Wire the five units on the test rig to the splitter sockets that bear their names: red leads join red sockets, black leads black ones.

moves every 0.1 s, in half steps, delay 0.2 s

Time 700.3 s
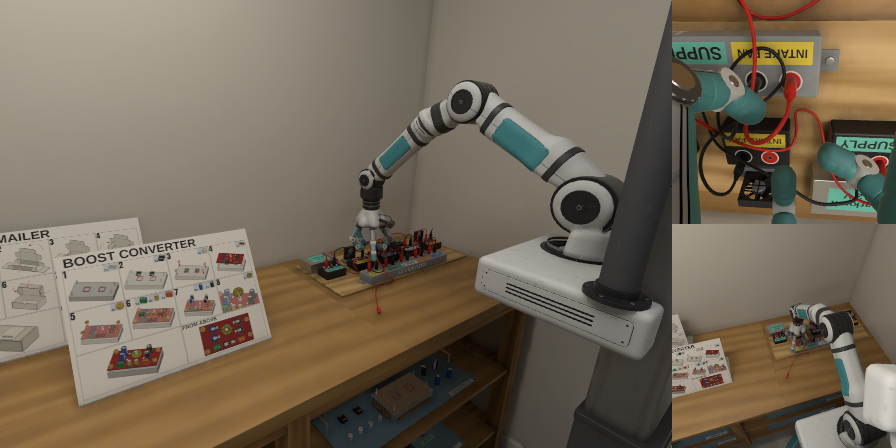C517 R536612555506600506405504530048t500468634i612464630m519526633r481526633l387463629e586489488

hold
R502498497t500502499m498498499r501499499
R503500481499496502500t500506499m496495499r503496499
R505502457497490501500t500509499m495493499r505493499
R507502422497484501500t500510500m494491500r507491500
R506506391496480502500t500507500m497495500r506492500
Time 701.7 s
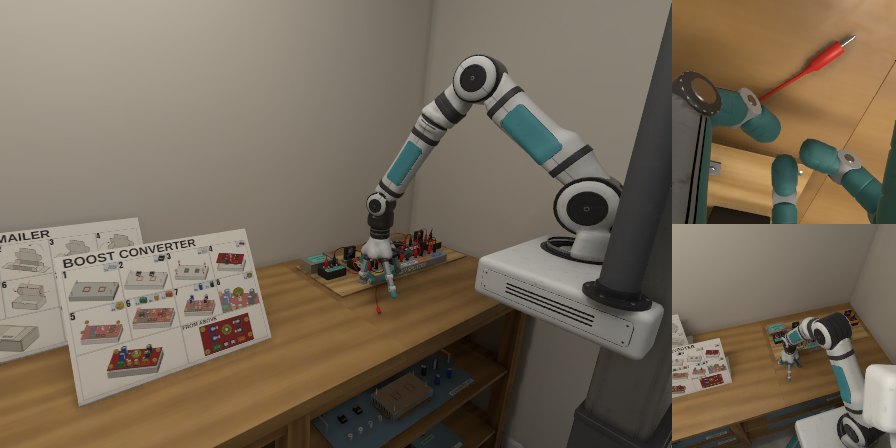C517 R538626508503600502400503499021t500482631i610464631m511515631r489515631l388464630e582479472

R504520483497496501500l499500499
R503506495499498502500
hold
hold
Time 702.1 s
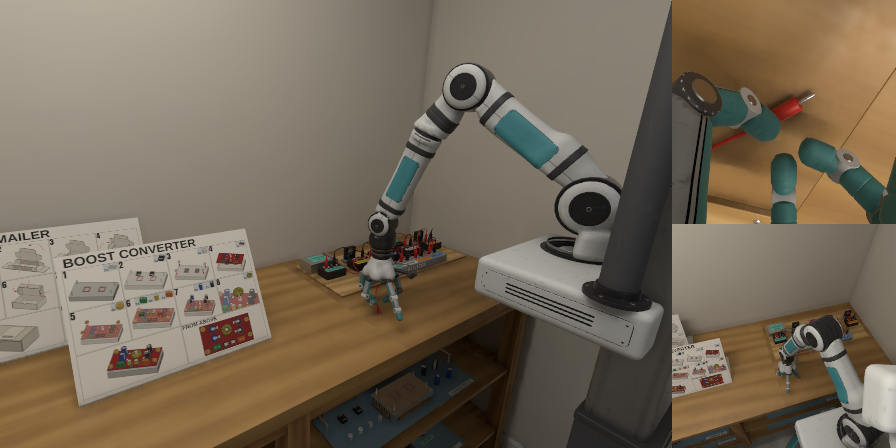C517 R539636499502600500400502492021t500482632i613464629m511515632r489515632l388464630e577483471

R503514499500504500500
R503530499500506500500
R503536499500506500500
R503530502500506500500
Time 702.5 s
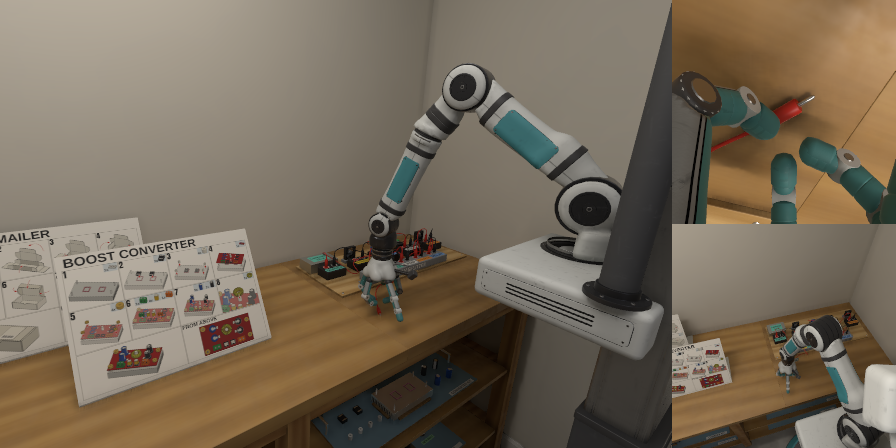C517 R539637499502600500400502493021t500481633i613463629m511515633r489515633l387464629e576484471

R504520501
R503510499
R503504499
hold
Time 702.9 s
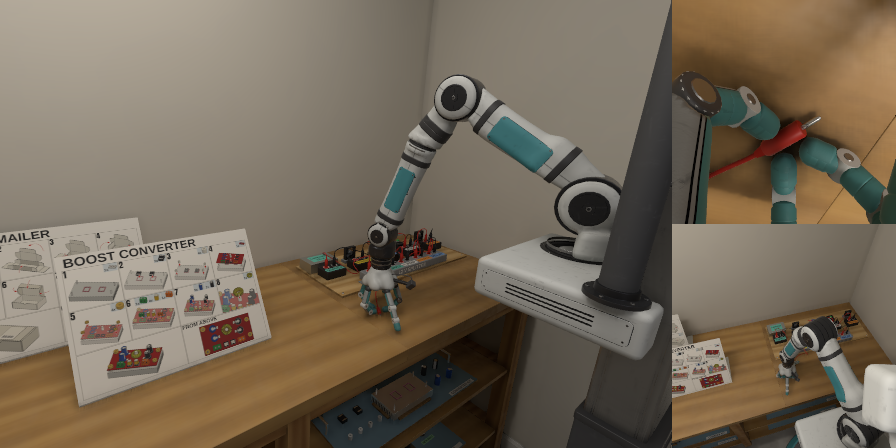C517 R539644499502600500400502497021t500481633i613463629m511515633r489515633l387464629e573489474

R503500499t500502500m499499500r501499500
Rt500505500m497496500r503496500
Rt500505500
Rt500505500m497496500r503496500
